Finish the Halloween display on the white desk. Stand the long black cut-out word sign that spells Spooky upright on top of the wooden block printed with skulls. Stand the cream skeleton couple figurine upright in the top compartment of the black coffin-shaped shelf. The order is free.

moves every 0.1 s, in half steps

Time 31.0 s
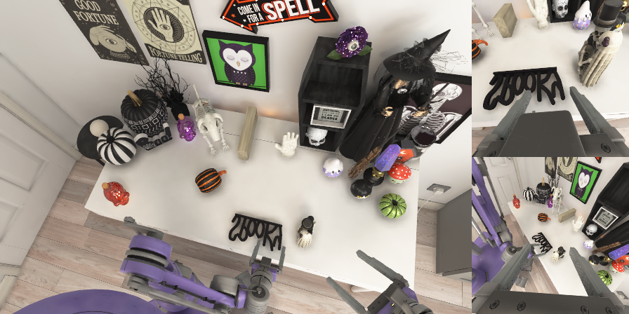C564 R543686266452564561579502561080e485681195 L503792295521564574596500473080e432679270

hold
hold
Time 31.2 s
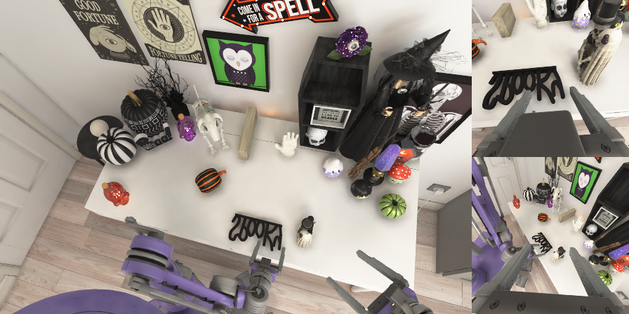C564 R543686266452563561579502561080e485681195 L503792295521564574596499473080e432679270

hold
L502506504
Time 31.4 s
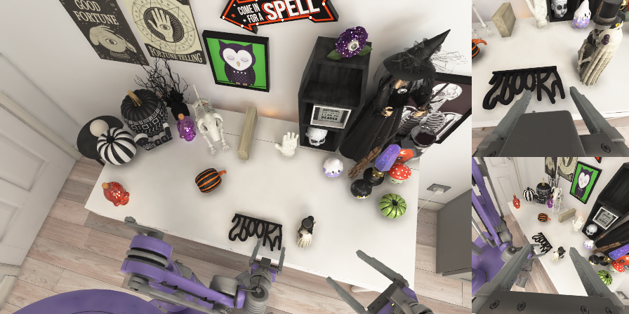C564 R543686266452563561579502561080e485681195 L503792295521564574596499473080e432679270

L503514505
L503524510
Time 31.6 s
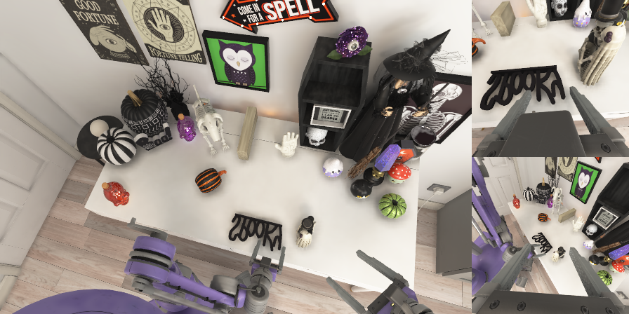C564 R543686266452563561579502561080e485681195 L503794296521564574596499473080e434679269

L503528512
L503528510
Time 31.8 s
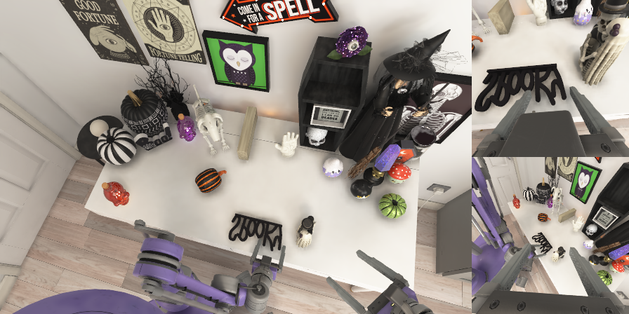C564 R543686266452564561579502561080e485681195 L504797297521564574596499473080e439680269

L501524506499500503500
L501516502
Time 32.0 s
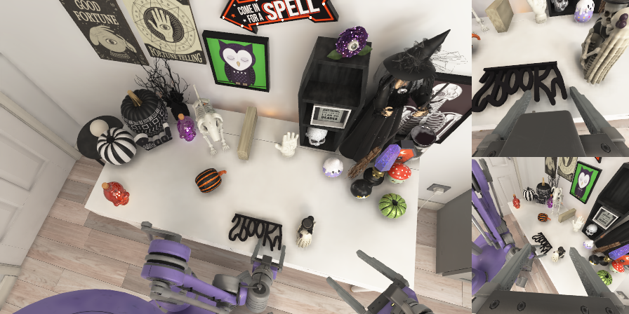C564 R543686266452564561579502561080e485681195 L504800298521564574596500473080e443681268

L501510502
hold
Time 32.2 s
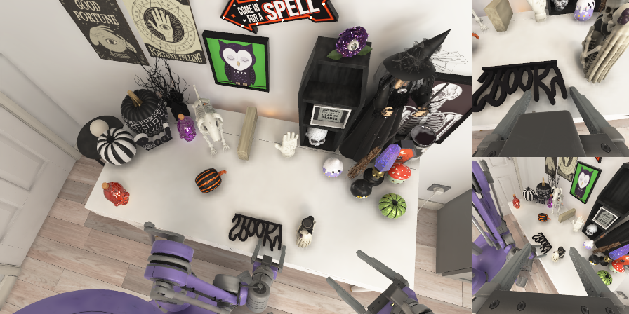C564 R543686266452563561579502561080e485681195 L504800298521564574596500473080e444681268

hold
L500502500500498500500
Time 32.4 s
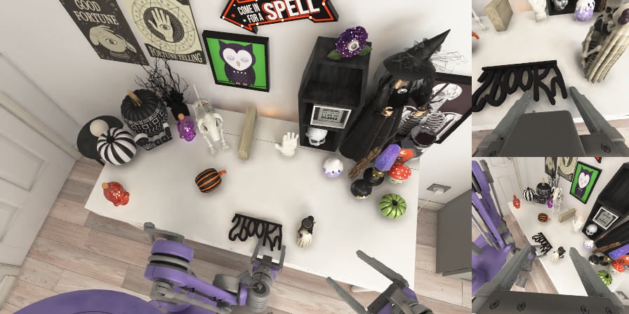C564 R543686266452563561579502561080e485681195 L504800298521564574596500473080e444681268

L500502500500498500460
L500502500500500500460
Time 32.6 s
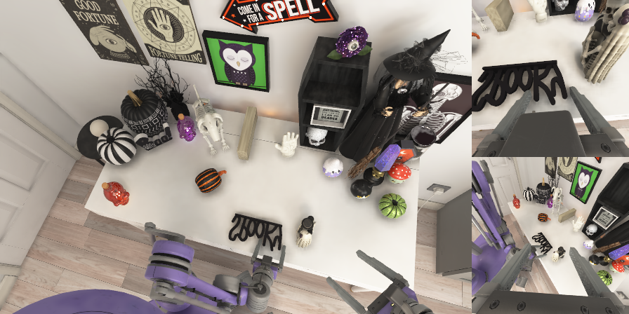C564 R543686266452563561579502561080e485681195 L504800298520564574596500473078e445682268

L500502500500500500460
L501502502500500500460
